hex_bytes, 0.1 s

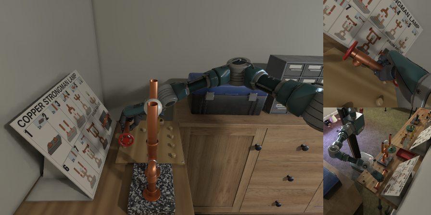R -131 467 678, -31 95 0, -95 -31 -2, 0, tips 16 46 121, 21 57 126, 4 51 124, -10 40 66, -21 39 60. Base. Camera 1327, 1 46 89, 100 -3 0

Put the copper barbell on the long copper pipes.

8018017F8800800800E0D7F1790804800800800800800800800800800800800800800800800
